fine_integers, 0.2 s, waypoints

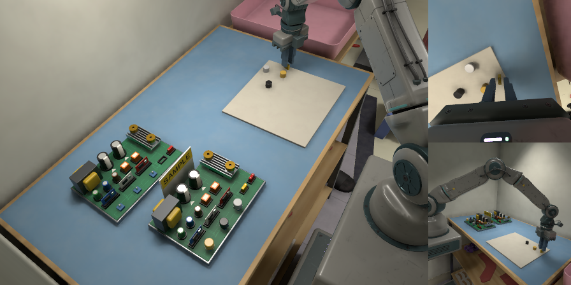R 521 -427 39, 0 0 -100, -38 -92 0, 18. Base. Camera 164 503 774, 39 -52 -76, -84 -54 -6
52060,-42706,3890,-30806,6098,54,1757,0,0,0

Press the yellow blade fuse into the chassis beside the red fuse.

52066,-42724,3071,-30824,6035,36,1757,18,0,-1
